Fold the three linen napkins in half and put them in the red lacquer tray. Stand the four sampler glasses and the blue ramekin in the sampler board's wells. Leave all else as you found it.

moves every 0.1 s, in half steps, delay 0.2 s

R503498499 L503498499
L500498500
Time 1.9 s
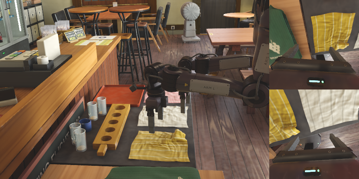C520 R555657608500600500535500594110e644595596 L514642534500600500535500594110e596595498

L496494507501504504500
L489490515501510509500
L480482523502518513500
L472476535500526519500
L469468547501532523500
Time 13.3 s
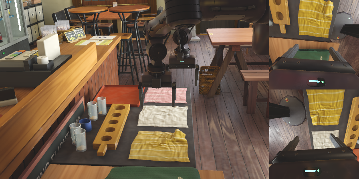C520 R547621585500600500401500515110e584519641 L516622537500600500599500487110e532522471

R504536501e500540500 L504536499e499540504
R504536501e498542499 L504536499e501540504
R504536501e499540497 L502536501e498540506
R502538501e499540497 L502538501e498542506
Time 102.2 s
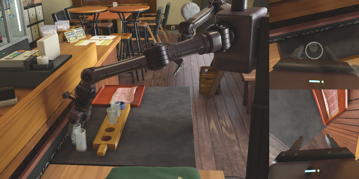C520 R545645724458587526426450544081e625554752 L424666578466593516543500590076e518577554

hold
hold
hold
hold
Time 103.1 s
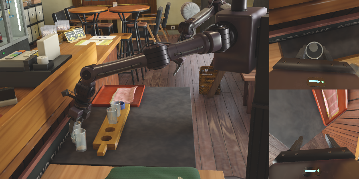C520 R545646724458587526425450544081e625554752 L424662578466593516543500590052e519576553

L541458517500494500500
L558476522500494500500e525486460
L575488530500492500500
L588496534500490500500
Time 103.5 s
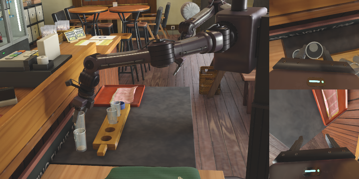C520 R545645724458587526426450545081e625554752 L431652581466593515540500592052e522572546

L592498535500488500500
L586500533500490500500
L576504532500492500500
L559512525501494498500
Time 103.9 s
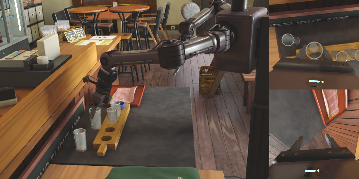C520 R545645724458587526426450544081e625554752 L449651587464593512533501595052e531570535

L541518517
L524518510
L511508504
hold
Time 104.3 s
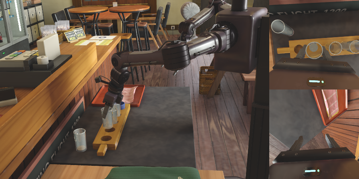C520 R545645724458587526426450545081e625554752 L460655592464593511529500596052e534571532

hold
hold
hold
L502508501
L502520501
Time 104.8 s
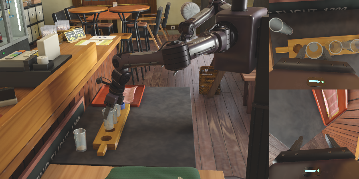C520 R545645724458587526426450544081e625554752 L461656592464593511529500596052e534571532

L504526501
L504524501
L502524501
L502522501
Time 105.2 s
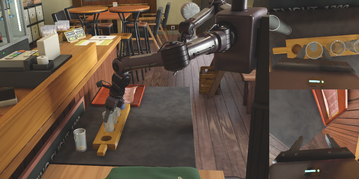C520 R545645724458587526426450545081e625554752 L461660592464593511529500596052e534572532

L502510501
hold
hold
L502500501500500500524
hold
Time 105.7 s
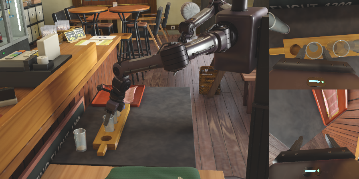C520 R545645724458587526426450544081e625554752 L461664592464593511529500596052e533572533

hold
hold
hold
hold
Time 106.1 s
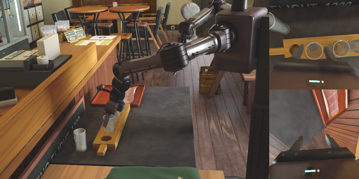C520 R545646724458587526425450545081e625554752 L460664592465593511529500596076e533572533

L504486499
L507468498
L507452498
L508440496500498500500
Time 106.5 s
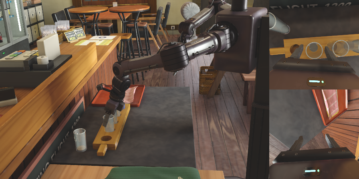C520 R545645724458587526426450544081e625554752 L461663592464593511529500596076e533572533

L500444487500494500500
L486464477500492500500
L468484461500486500500
L451496443500478500500
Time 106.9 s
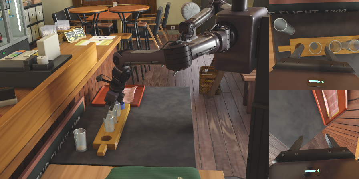C520 R545645724458587526426450544081e625554752 L461651590464593510527500596076e536571531

L440500431500472500500
L437502428499470502500
L440504431499472502500e474498521
L446504437499476502500e471498526
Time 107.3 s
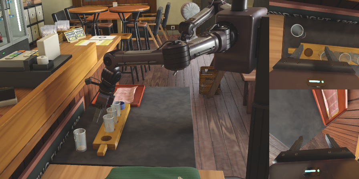C520 R545645723458587526425450544081e625554752 L449651577463593504509500600076e534571532

L457508451499484502500e475502526
L471516466500492500500
L486516479500496500500
hold
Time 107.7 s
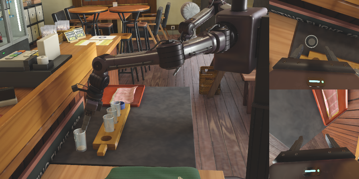C520 R545646724458587526426450545081e625555752 L437653565463593498494500600076e530571536

L503498499
hold
hold
hold
